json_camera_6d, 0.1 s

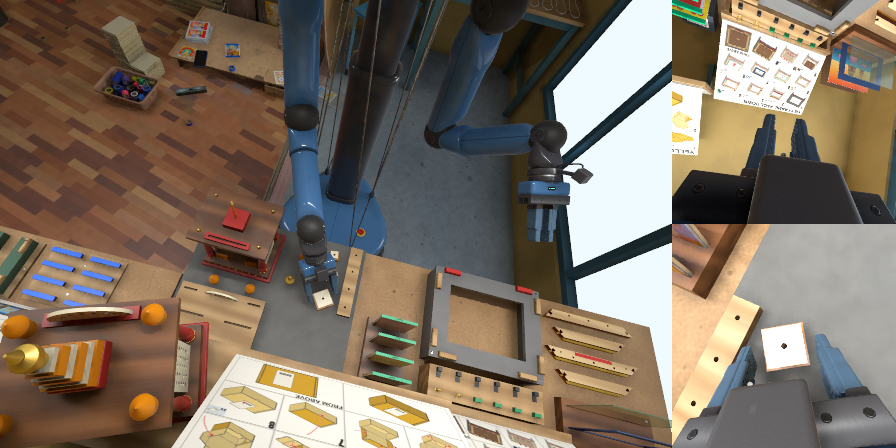R -41 206 1008, 11 86 49, -92 27 -27, 67. L 466 28 772, -3 100 6, 99 3 13, 21. Base. Camera 1822, 13 -45 -89
{"right": {"position": [-0.041, 0.206, 1.008], "rotation": [0.367, 0.423, -0.828, -0.923, 0.274, -0.269], "gripper": 0.067}, "left": {"position": [0.466, 0.028, 0.772], "rotation": [-0.128, -0.059, 0.990, 0.991, 0.027, 0.130], "gripper": 0.021}, "base": [0.000, 0.000, 0.000]}

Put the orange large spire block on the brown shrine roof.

{"right": {"position": [-0.039, 0.221, 1.016], "rotation": [0.368, 0.423, -0.828, -0.923, 0.274, -0.270], "gripper": 0.067}, "left": {"position": [0.466, 0.028, 0.772], "rotation": [-0.128, -0.059, 0.990, 0.991, 0.027, 0.130], "gripper": 0.020}, "base": [0.000, 0.000, 0.000]}
